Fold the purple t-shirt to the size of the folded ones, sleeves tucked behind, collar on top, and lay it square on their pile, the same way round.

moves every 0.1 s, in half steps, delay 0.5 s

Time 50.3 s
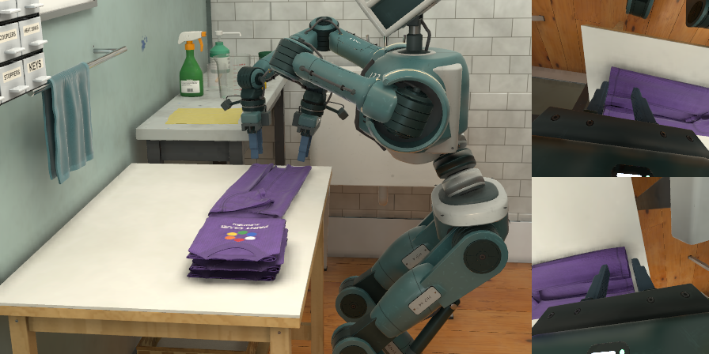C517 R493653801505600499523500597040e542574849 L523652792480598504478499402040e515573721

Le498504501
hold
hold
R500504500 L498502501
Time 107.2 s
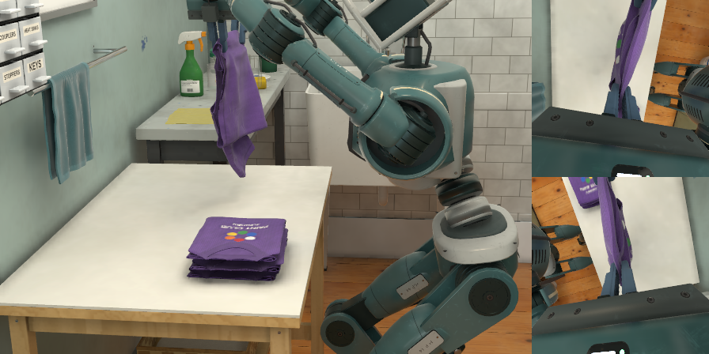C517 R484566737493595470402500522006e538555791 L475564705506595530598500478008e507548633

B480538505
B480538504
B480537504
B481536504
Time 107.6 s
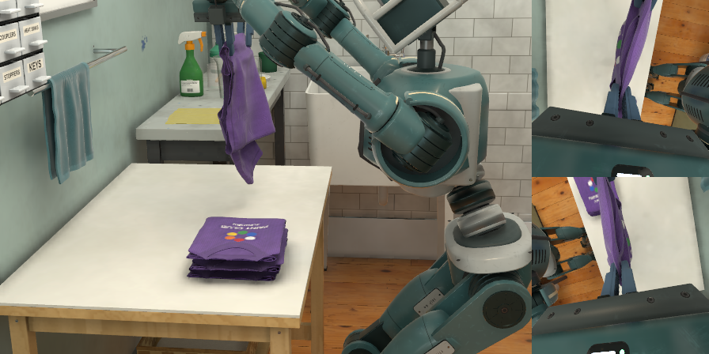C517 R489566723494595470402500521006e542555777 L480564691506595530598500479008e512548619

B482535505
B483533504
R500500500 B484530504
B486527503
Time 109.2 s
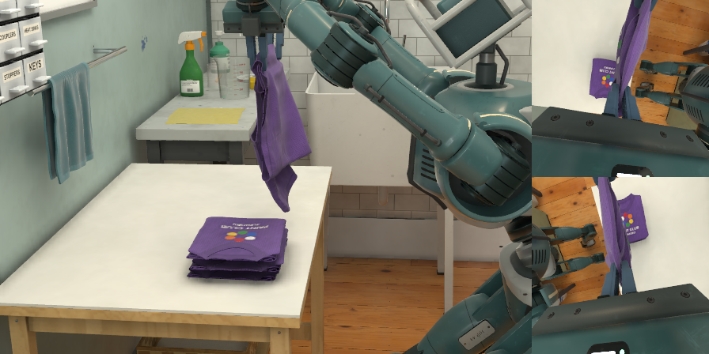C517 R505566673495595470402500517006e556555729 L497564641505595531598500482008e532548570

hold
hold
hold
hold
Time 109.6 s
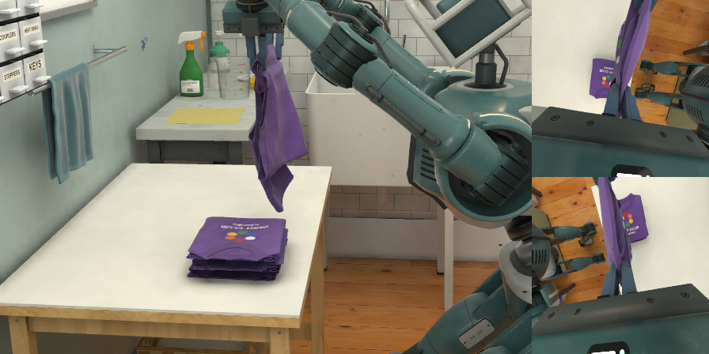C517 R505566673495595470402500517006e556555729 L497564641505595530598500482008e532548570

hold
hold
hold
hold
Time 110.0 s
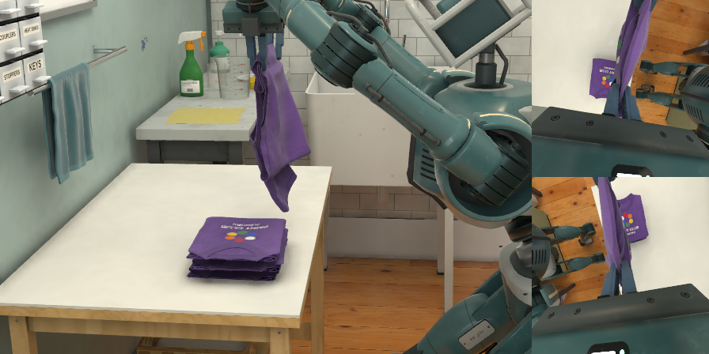C517 R505566673495595470402500517006e556555729 L497564641505595530598500482008e532548570

R500500496500496500500 L502500495500496500500
R500500491500494500500 L505500488500494500500
R498500488500492500500 L507500484500492500500
R497500486500492500500 L507500484500492500500
R497500486500490500500 L507500484500490500500
R497500486500490500500 L509500483500490500500
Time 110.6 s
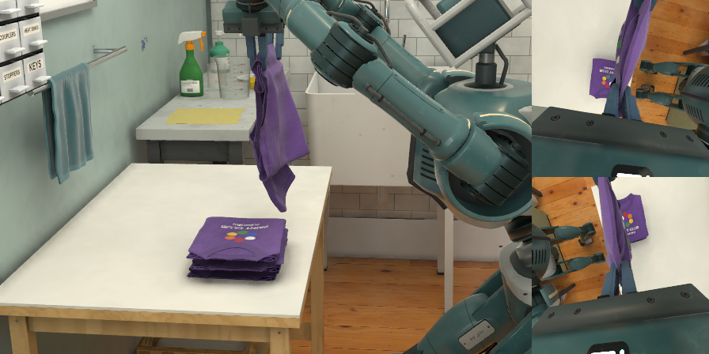C517 R505566673495595470402500517006e556555729 L497564641505595530598500482008e532548570

R496500484500490500500 L508500482500490500500
R497502483501490502500 L508500482499490498500
R496502481501490502500 L508500482499488498500
R496502484500488500500 L511502482500488500500
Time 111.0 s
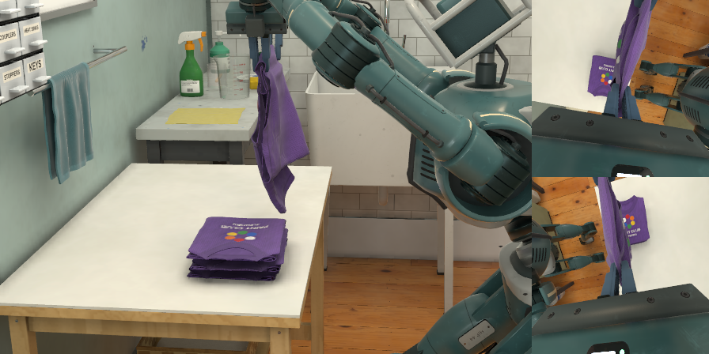C517 R504566671497595469401500512006e554555728 L499564638503595531599500488008e532548566

R495502482500488500500 L510502481500488500500
R496502481500488500500 L507502480500488500500
R496500481500490500500 L508502482500490500500
R496502484500490500500 L509502483500490500500
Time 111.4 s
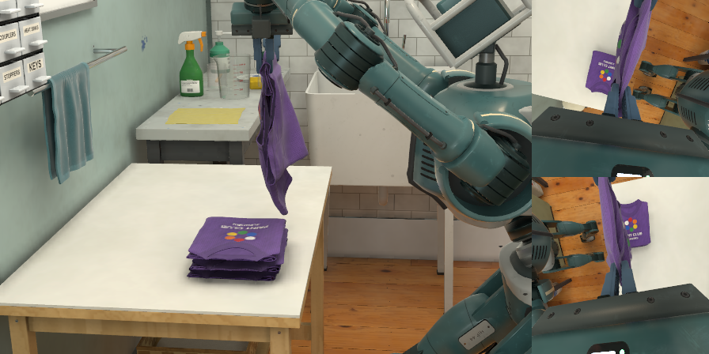C517 R503566668499595469400500505006e552555725 L500564634502595531600500495008e533548561

R496504484500490500500 L507502484500490500500
R496504484500488500500 L506502483500488500500
R496502484500490500500 L506504485500490500500
R495504487500492500500 L504504486500492500500
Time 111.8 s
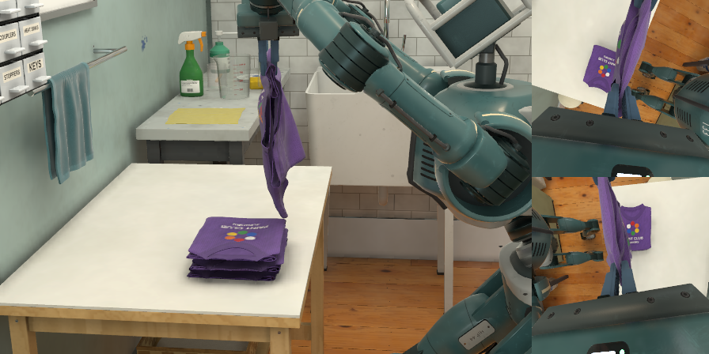C517 R503566664501595469400500496006e550555722 L502565630499595531600500504008e534547555

R493506488500492500500 L505504488500492500500
R493506488500492500500 L505506488500492500500
R495508487500492500500 L502508487500492500500
R496512489500492500500 L503510489499492498500
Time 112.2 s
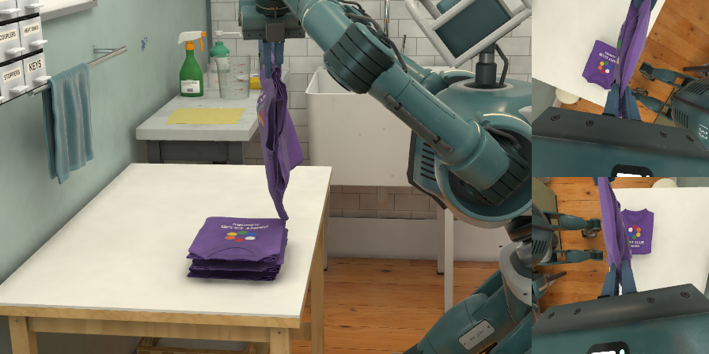C517 R502567660504595469401500489006e547555719 L504565627496595531599500511008e536547550

R494514490500492500500 L501512490499492498500
R494514490500494500500 L501514490500494500500
R495514491500494500500 L501516490500494500500
R496516493 L502516495500494500500
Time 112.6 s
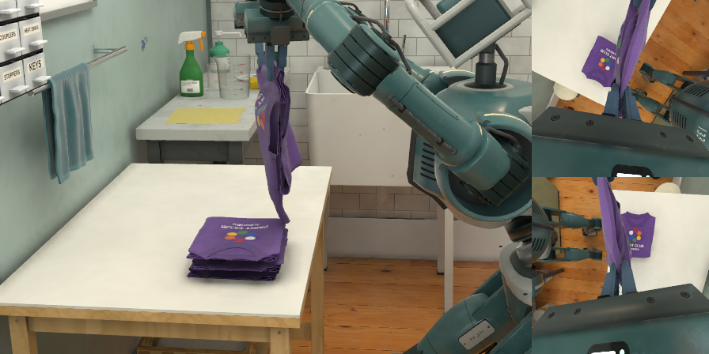C517 R500568657506595470401500483006e545555716 L505566624495595531599500517008e537547547

R495516496500496500500 L499516498
R495514498 L497516499500498500500
R488514500 L491514500500496500500
R482514501500498500500 L484514500
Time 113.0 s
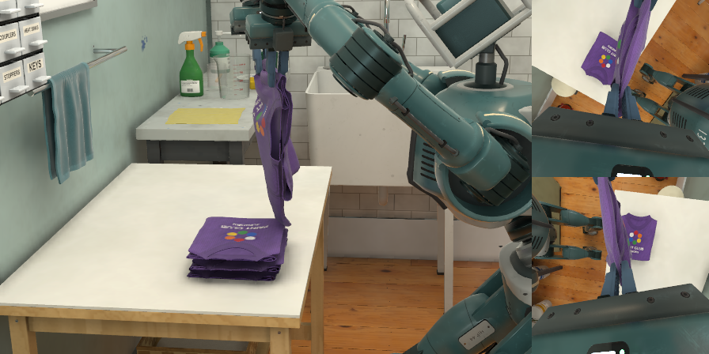C517 R499571655507595470403500478006e544556714 L505569622493595530598500522008e538548544

R474514503500496500500 L476514502
R470516503 L471514502
R467516502 L470516503500498500500e494502510
R467516502 L469516501
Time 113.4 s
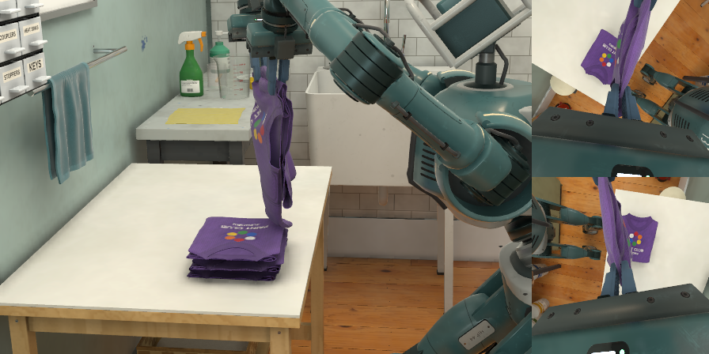C517 R498574654508595470403500475006e543558714 L505572621492595530597500525008e537549542

R469516501 L469516501
R471518502 L471518502
R471520502 L474520503
R474520503 L476520502
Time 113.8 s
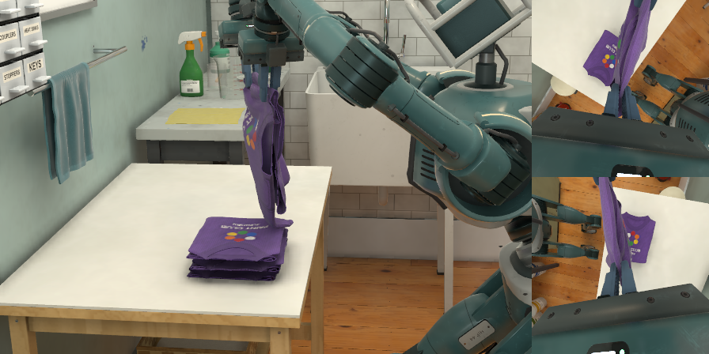C517 R493577654509595470404501473006e540560712 L500575622492595530597500526008e536551543

R476522502 L475522500
R476522502 L473522501
R476522502502500499500 L476522502501500497500
R476522502 L479522503
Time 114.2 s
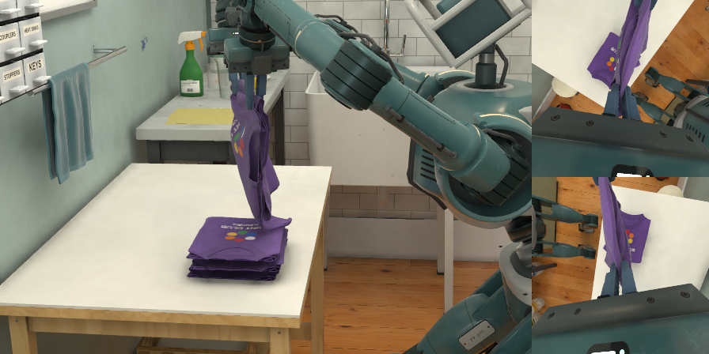C517 R487581655509595470404501473006e538562709 L494579622492595530596500527008e534552545

R478520501 L478520501
R479518503499500498500 L478520501
R480518502501500497500 L480518502501498497500
R480520502 L480518502
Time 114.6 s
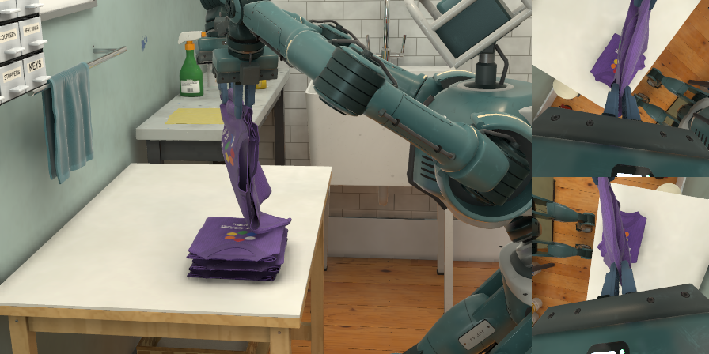C517 R481585655509595470404500473006e536564706 L488584623492595530596500527008e531555546

R480518502501498497500 L482518501501500497500
R482516501 L482518501
R482516501501500497500 L482516501501500497500
R485516502 L485514502
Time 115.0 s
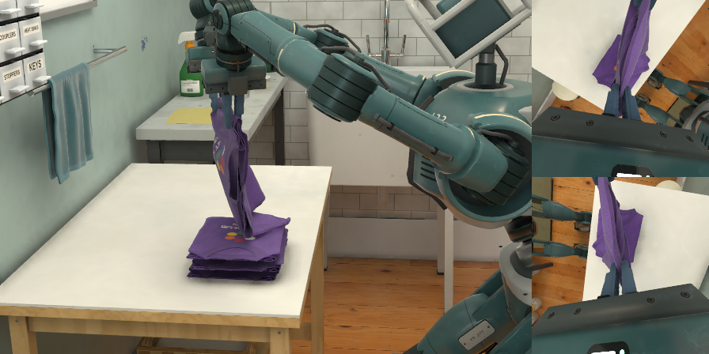C517 R476590656510595470404502473006e533566702 L484588623493595530596498526008e529558548

R487516501 L488514502
R487514501502500499500 L487514501
R489512501 L488512500
R491512500 L491512500
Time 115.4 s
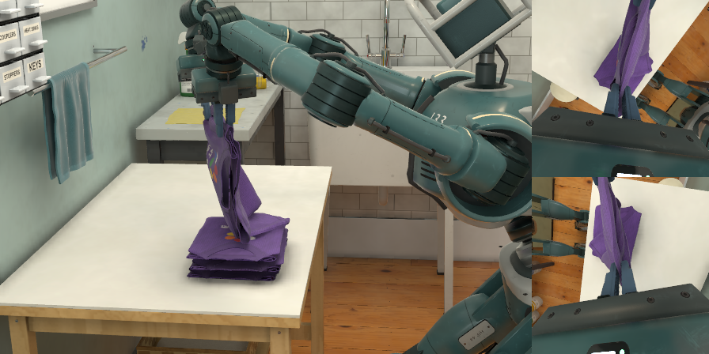C517 R472594656512595471404504473006e531568697 L480592623495595530596496526008e527560550

R494510501 L492510502502500499500
R494510501500502500500 L493508499
R496508500500504500500 L493508499500502500500
R498506501500504500500 L493508499500504500500
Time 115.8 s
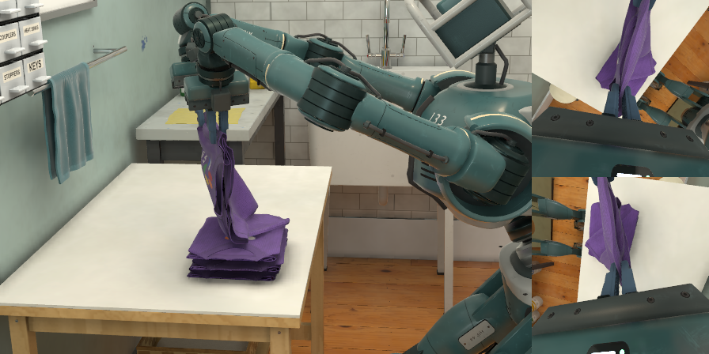C517 R469597656513595471404505473006e530569692 L477595624496595531596495526008e526562551

R498506501 L496506500
R498506501500502500500 L496504500500502500500
hold
hold
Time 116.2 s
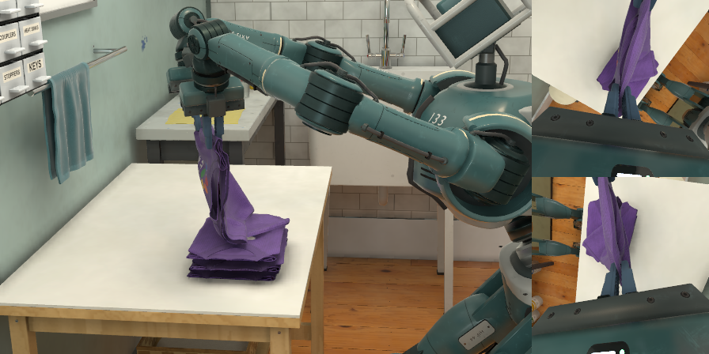C517 R467599656513595472404505474006e529571690 L475598624497595532596495526008e525564552

hold
hold
hold
hold
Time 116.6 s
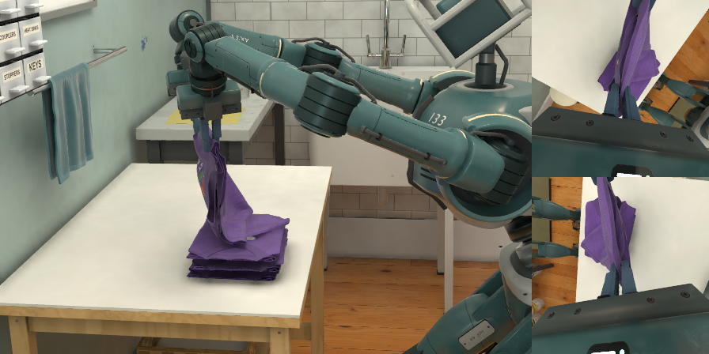C517 R467601656512595471403505476006e529571691 L474599624497595532597495524008e524565552

hold
hold
hold
hold
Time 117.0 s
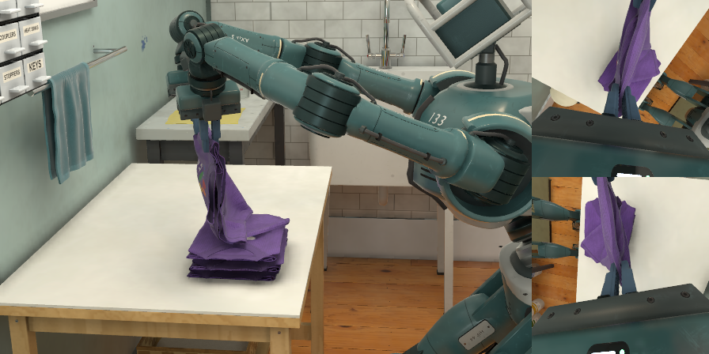C517 R467601656512595471403505476006e529571692 L473599624497595531597495524008e524565552

R499498498498502501500 L498498497500502500500
R498496497 L494498494498502501500
R495494496499504503500 L492496493498502501500
R494494494500504504500 L490494494499504503500
R494492494498504505500 L489492492500504504500
R493492492498504505500 L489494492498504505500
R492494493498504505500 L486494492498504505500
R491498491498504505500 L486496492498506505500
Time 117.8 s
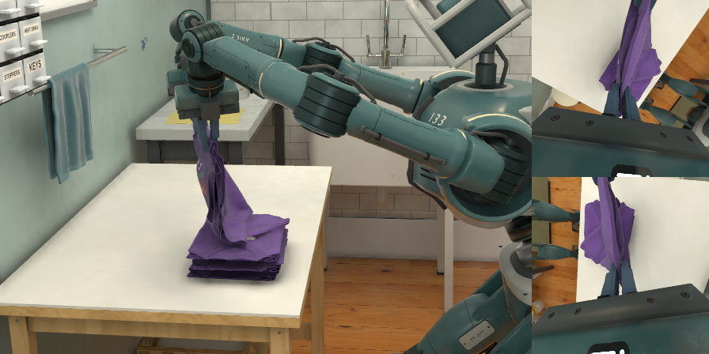C517 R467600656511595470403505478006e529571692 L473599623497595531597495523008e524565553

R492498493498506505500 L486498492498506505500
R492498493500506504500 L484500493498504505500
R490500494498506505500 L484500493500504504500
R492502493498504505500 L484500493500504504500
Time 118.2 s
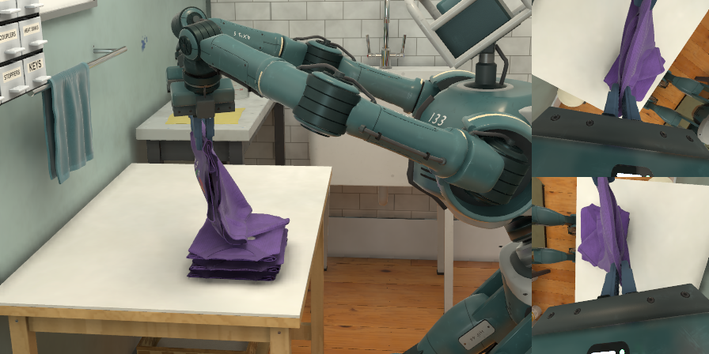C517 R465599655507595470402501481006e530570692 L470597621495595530598499519008e524564553

R491502496498504505500 L485500494498506505500
R491502496500504504500 L486502496498506505500
R491502496500504504500 L486504496500504504500
R493504495500504504500 L486504496500502504500
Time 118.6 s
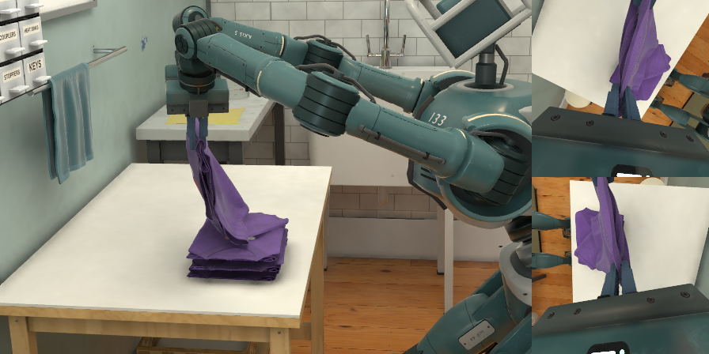C517 R463598653502595469401497485006e530570693 L467597620493595530599503515008e524564554

R494504497499504503500 L489502497499502503500
R495502498499504503500 L492502498499502503500
hold
hold
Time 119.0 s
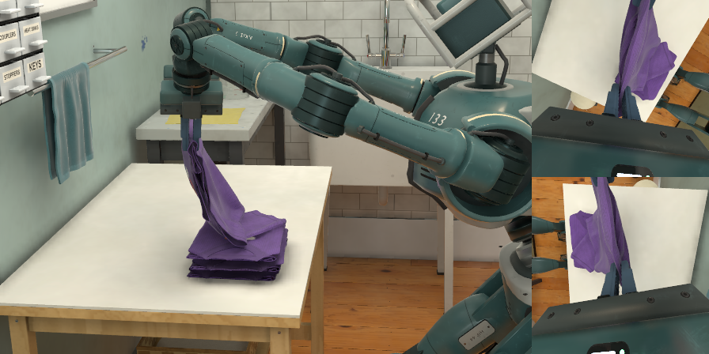C517 R461599652497595468401493488006e530570694 L464597619491595530599506511008e523565554

hold
hold
hold
hold
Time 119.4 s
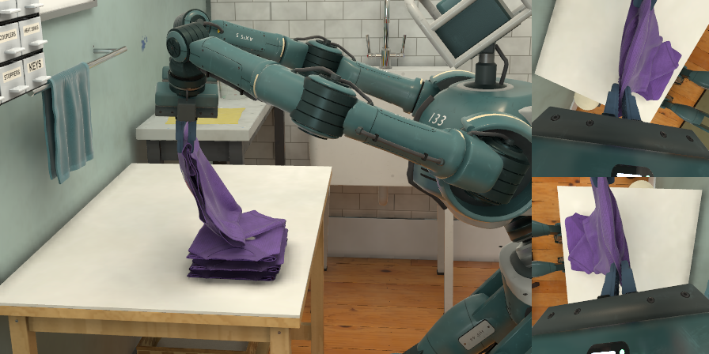C517 R460599651495595468401491491006e530571694 L462598618489595530599508510008e523566555

hold
R499500498501500502500 L498498497501504502500
R497498495501502502500 L494496494
R498496492499504503500 L493496492500504504500
R497496490500506504500 L492496491500506504500
R497496490500506504500 L491494489500506504500
R498496488500506504500 L489496488499506503500
R496498489500506504500 L487498489500506504500
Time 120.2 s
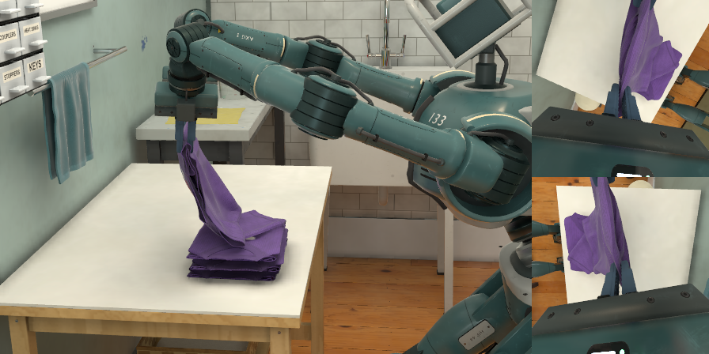C517 R460599651494595468401491491006e530570695 L462598618489595530599509508008e523566554

R495498491500508504500e505490504 L488498491500508504500
R497498490500508504500 L487498489500508504500
R497498490500508504500 L488500491499508503500
R495502491499508503500 L486502492499506503500
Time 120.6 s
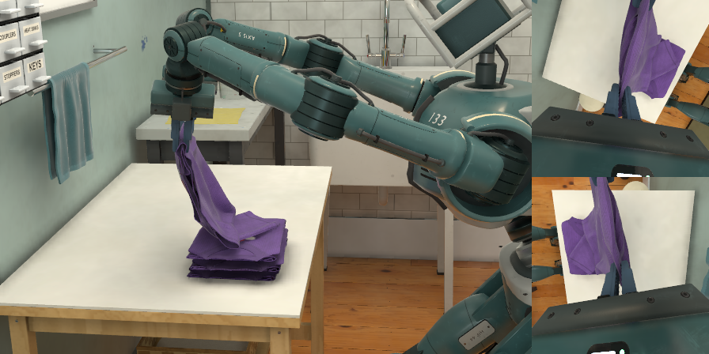C517 R460598649490594469401488495006e530570695 L460597615487594531599512505008e523566554

R493502492499506503500 L486502492499506503500
R495502491499506503500 L489502492500506504500
R496502493499506503500 L491502496499506503500
R497502495501504502500 L491502496501506502500
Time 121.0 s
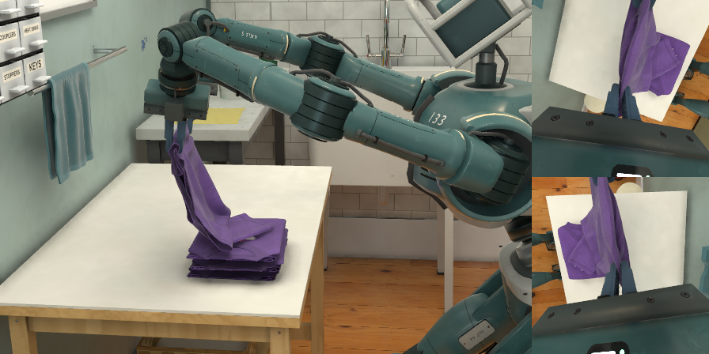C517 R459598647486594470401485500006e531568696 L457596613486594531599515499008e523566554

R496502497501504502500 L492502498501504502500
hold
hold
hold
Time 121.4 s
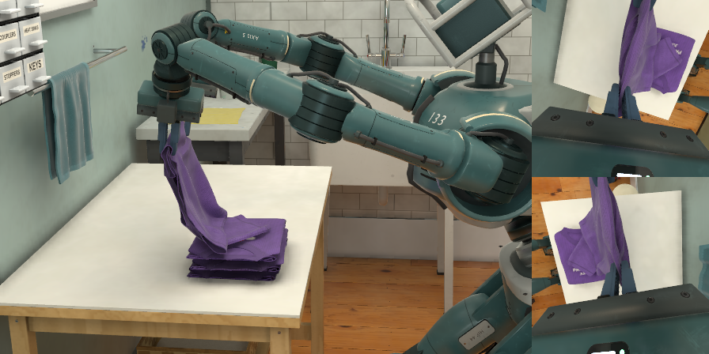C517 R458598645482594470402483505006e531568695 L455597612486594532598517495008e522567554

hold
hold
hold
R500500504 L500500504500502500500
R502500508500502500500 L500500509499502498500
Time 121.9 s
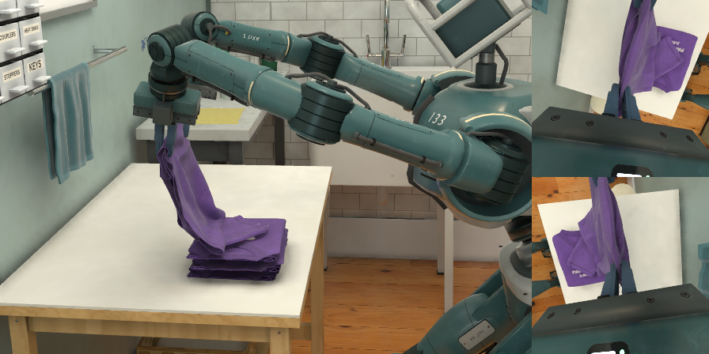C517 R457599644481594471402482507006e531568695 L453597611486594532598518492008e522568555

R505500513 L502500512499502498500
R504500516500502500500 L502500515500502500500
R505500518500504500500 L504500519500504500500
R505500518 L502500520
R506500519500504500500 L502500520500502500500
R506500519 L502500520500504500500
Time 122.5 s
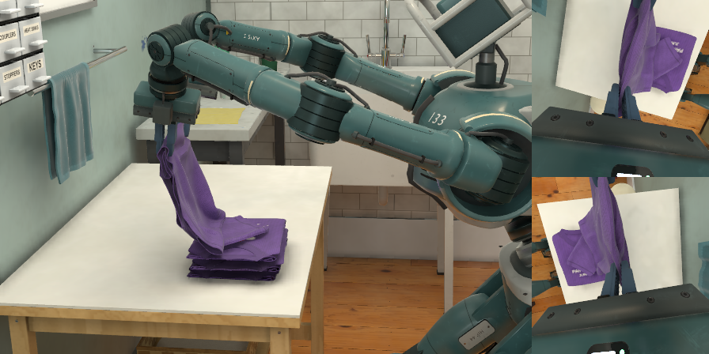C517 R458599645481594471402483508006e531568696 L453597612487594532598517492008e522568556

R506500519500504500500 L503500521
R505500520 L502500520501504502500
R506500519500502500500 L502500520
R505500518500504500500 L503500517500504500500
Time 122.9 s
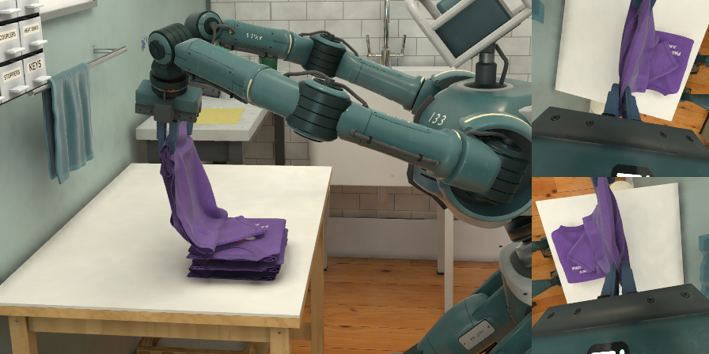C517 R459599649480594471402483510006e532568700 L454597616487594532598517490008e521568559

R504500516 L502500515
R503500514 L501502513
R503500510500502500500 L501502511500502500500
R502500508 L502500508
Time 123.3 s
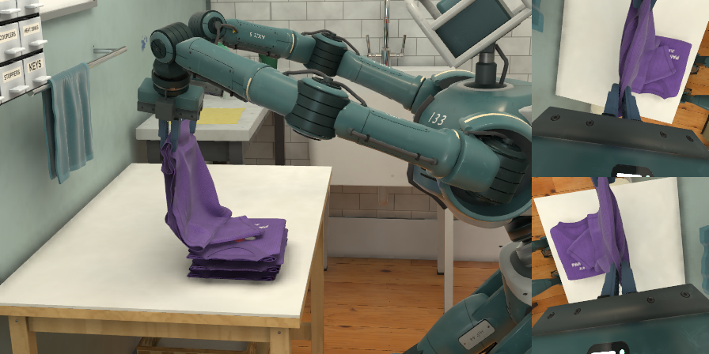C517 R460599653480594471402483512006e533568705 L454597620488594533598517487008e521568563

hold
hold
R500500500
L500500500
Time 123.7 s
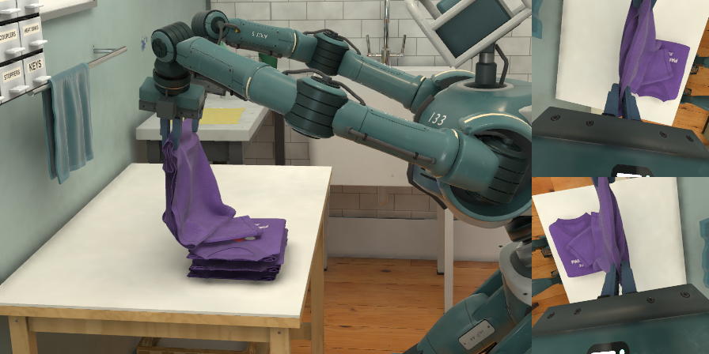C517 R461599657479594472402483514006e535568708 L455598624489594533598517486008e521568566

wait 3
R502496499500498500500 L503496498500498500500
R502492499500494500500 L508492498500494500500
R503488496499492498500 L510488497499490498500
R503488496499490498500 L513488495499490498500
R503488498501490497500 L516488496498490497500
R503488498500488496500 L518488495500490496500
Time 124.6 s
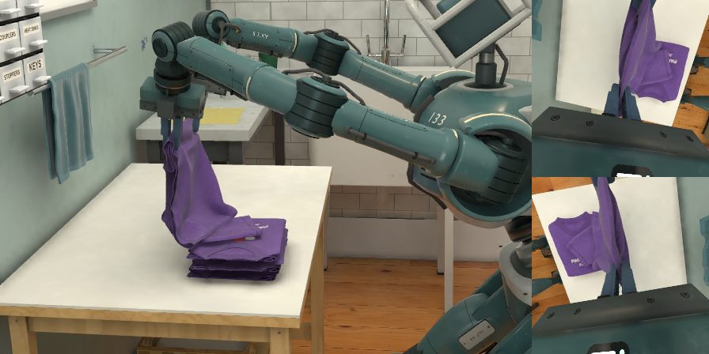C517 R461599657479594472403483514006e535568709 L455598625489594533597517485008e520568566

R504488495500486496500 L518490495500488496500e509484483
R504492495500486496500 L519492494500486496500
R506496494500486496500 L522494495500486496500
R506500494500486496500 L526498493500484496500
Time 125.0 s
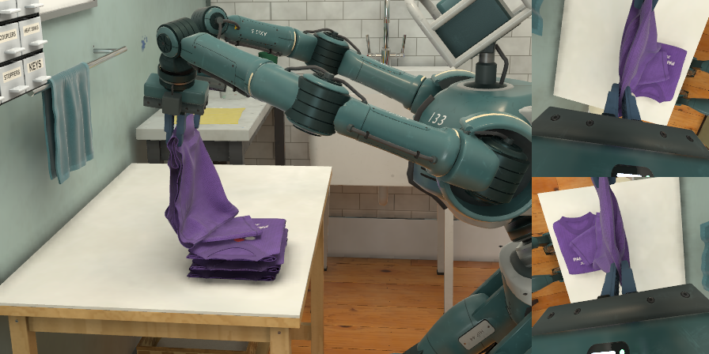C517 R461597657482594470402484509006e534568708 L457596624488594532598516491008e521567564

R505500493502484495500 L528500493500482496500
R507500492502482495500 L528498493502482495500
R508500493501484497500 L525500495502484495500
R506502494501486497500 L520500495500486496500
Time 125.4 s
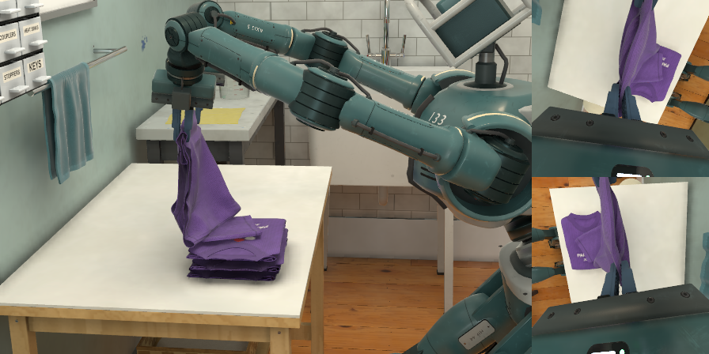C517 R462595656488594469401487499006e533567704 L461593623488594530599513500008e523564560

R503502496501490497500 L514502497500490496500
R499504498501494497500 L506504499501494497500
R497508499501496497500 L503510501501496497500
R498512501501496497500 L503512501
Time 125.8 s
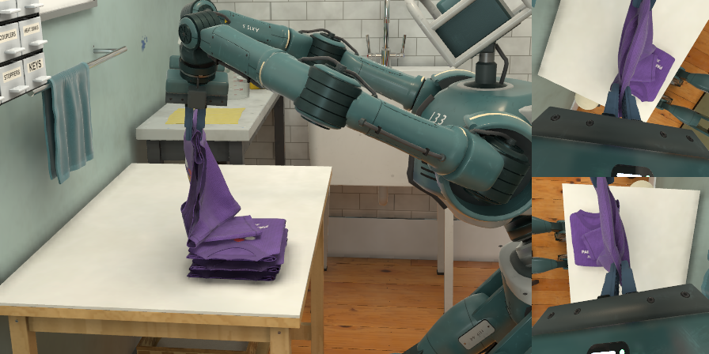C517 R464595655495595468401491488006e532568699 L466593622487595529599510512008e525562555

R500514500501498497500 L502512499501498497500
R500512500 L500510500
L500506500
hold
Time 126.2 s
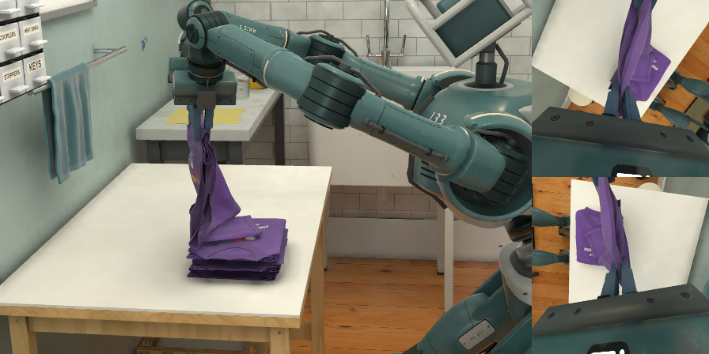C517 R464595654499595468402493480006e531568696 L469593621487595529598507520008e526561552

L500500500
hold
hold
hold
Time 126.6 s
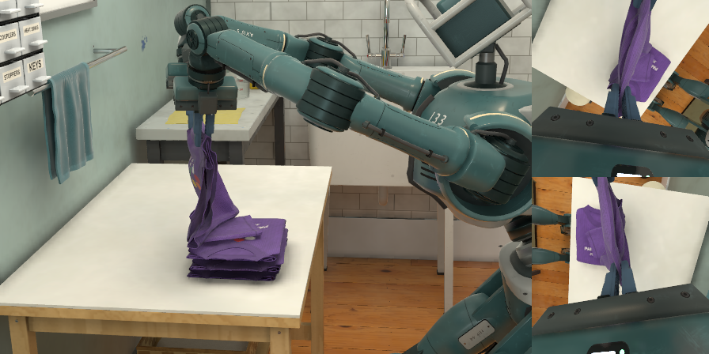C517 R464598654502595468402495479006e530569695 L470596621488595529598505521008e525562551

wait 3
R504496500 L504496500
R510490501 L509492500
R513486502502500499500 L511488499502502499500
R514486501502502499500 L511486499
R516488500 L512486500500502500500
R515486503500502500500 L514486501
R517484502499502498500 L514484501499502498500
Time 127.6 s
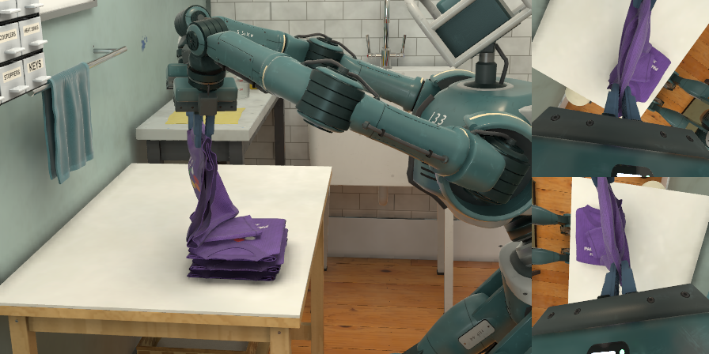C517 R464598654502595469402495479006e531569696 L470596621488595529598505521008e525562551

R518482499499502498500 L515484498
R518482499500502500500 L516482500500502500500
R519480501500502500500 L516480500500502500500
R522480502500502500500 L516480500501502497500
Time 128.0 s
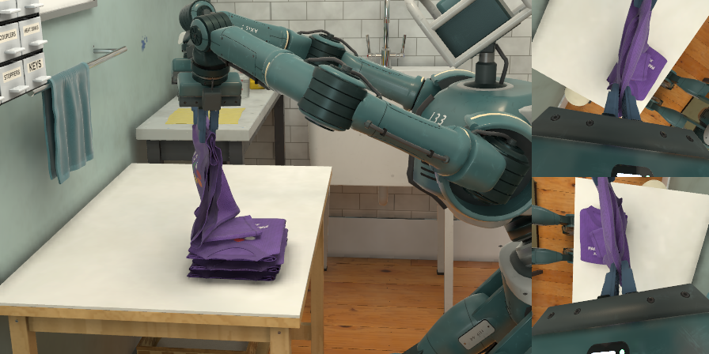C517 R467595654502595469402495480006e532568699 L472593621489595530598505520008e526561550

R521480500499502498500 L518480499501502497500
R522478499499502498500 L518478499500504500500
R524476498501504497500 L520476498500504500500
R525476500 L520476498
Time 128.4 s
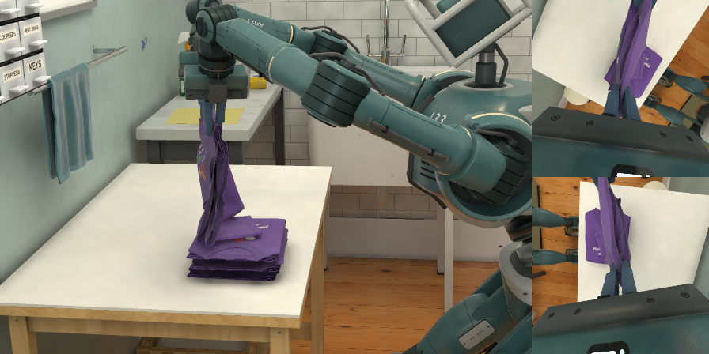C517 R471591654502595469402496481006e533566702 L476590621490595529598505518008e527560550

R523476501502502499500 L521476497501502497500
R525474500500502500500 L521474497
R527472499499504498500 L521470497501504497500
R527470499500504496500 L522468499
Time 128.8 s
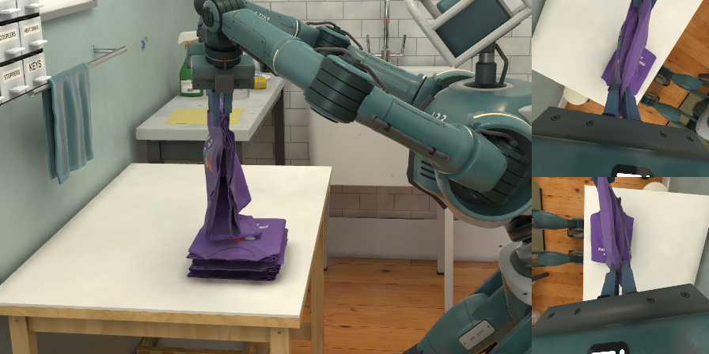C517 R476587654501595468401496483006e535564705 L479586621491595530599504516008e528558549

R527468499 L522468499500502496500
R526468497501502497500 L524470498500502496500e514482504
R527470499501502497500e514480501 L524470498499504498500
R527472499501502497500 L524472498499504498500
